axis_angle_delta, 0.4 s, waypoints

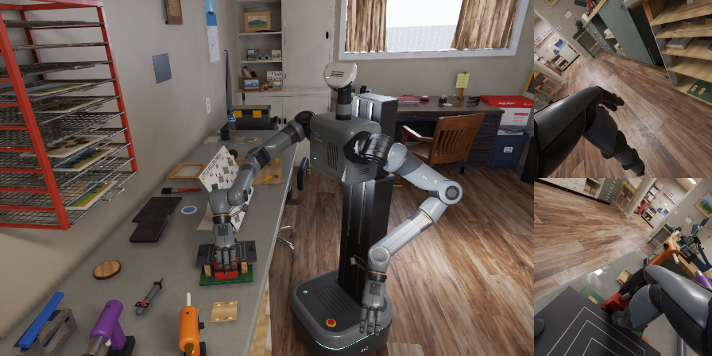R 631 155 829, 1 2 -100, 31 95 2, 25, tips 17 26 124, 25 68 125, 6 67 125, -14 67 121. L 240 435 634, 0 0 -100, -71 -70 0, 96, tips 17 13 122, 29 -106 123, 6 -107 125, -18 -107 121. Base. Camera 902 1078 1568, -38 -83 -41, -90 43 -4

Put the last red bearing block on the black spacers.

right position: 0.3 -2.5 8.4; rotation: -0.01 0.07 -1.00 5.5; gripper: 3.5; thumb: 0.0 -0.5 0.0; index: 0.1 0.5 0.0; middle: 0.0 0.5 0.0; ring: -0.1 0.6 0.0
left position: 0.0 0.0 0.0
base: 0.0 0.0 0.0
